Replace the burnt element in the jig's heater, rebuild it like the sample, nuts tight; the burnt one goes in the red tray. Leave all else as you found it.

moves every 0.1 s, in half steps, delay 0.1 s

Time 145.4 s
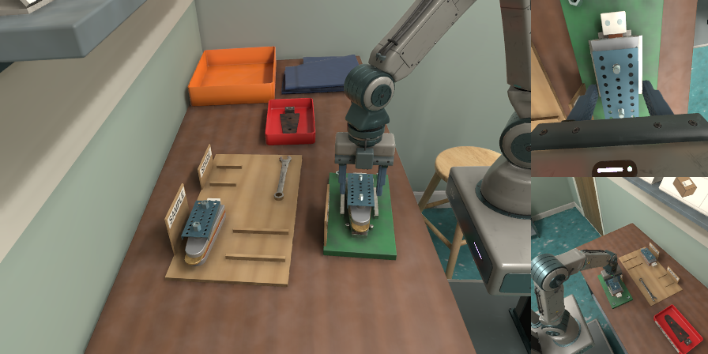C535 R539637431500600500599500484064e605527457

R499452503500494500500
R497450512500462500500
R494466527500430500500
R491480544500412500500
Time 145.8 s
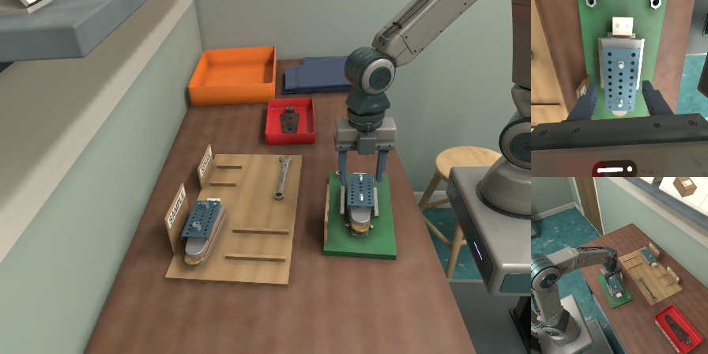C535 R538629433500600500600500502064e610525454

R486490552500406500462
R483496560502406499500
R485500564502406499500e491506535
R485500564501404502500e492506541
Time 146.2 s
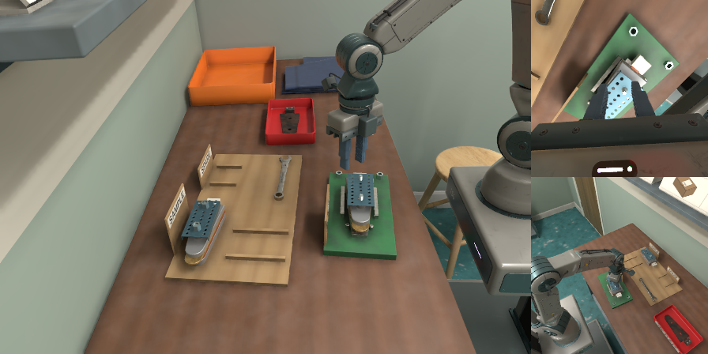C535 R536627444500600500576500565026e611525457

R485502564501404502500e493508543
R486506557502406499500
R489514549502406499500
R491530535500406500500
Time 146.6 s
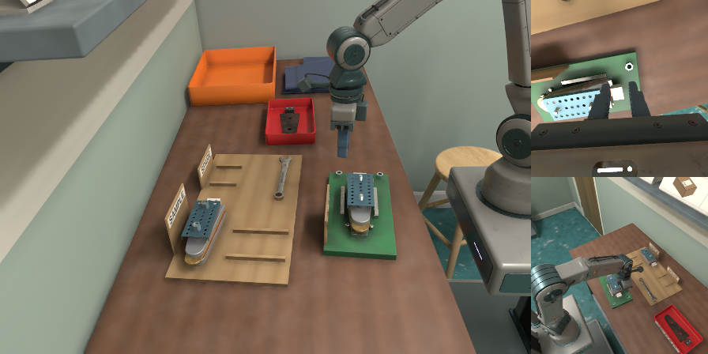C535 R533628457500600500517500599026e610527466

R495542522500408500500e477522561
R498542510501422502500e478524554
R499536503501442502500
R502520499500468500500
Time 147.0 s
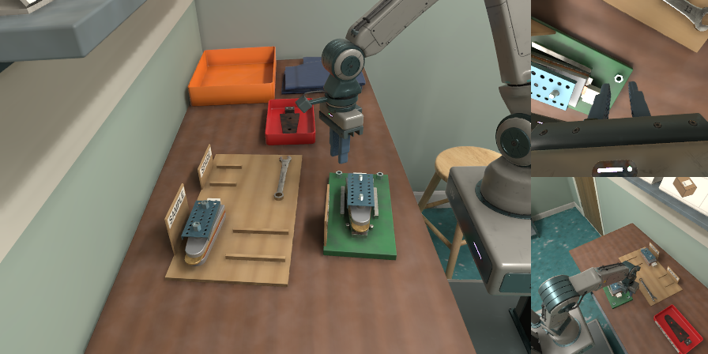C535 R532636461500600500457500590026e606532478

hold
R500500500
hold
R500504500
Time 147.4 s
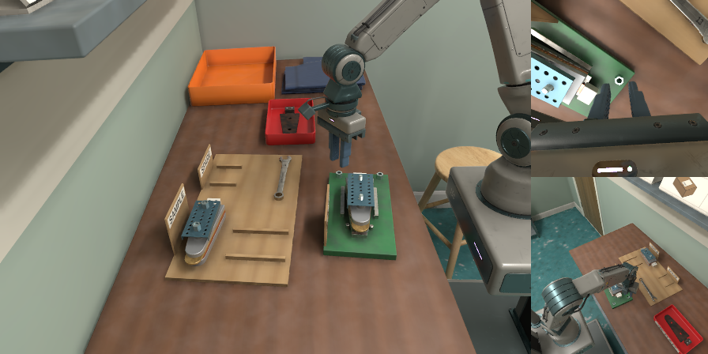C535 R532638461500600500449500586026e604533481

R502520499
R502538499
R502542499
R500536500
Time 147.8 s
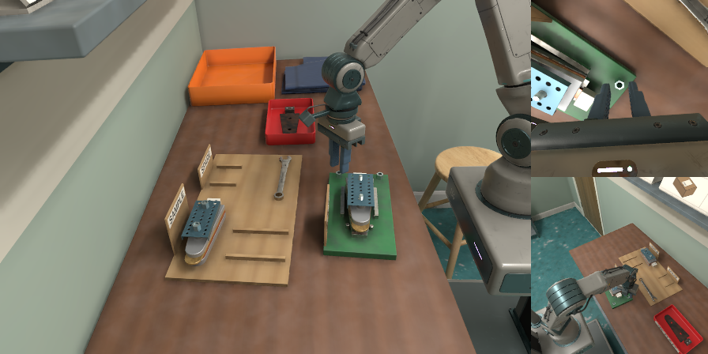C535 R532643461500600499449501586026e602534482

R500522500
R500510500
hold
hold
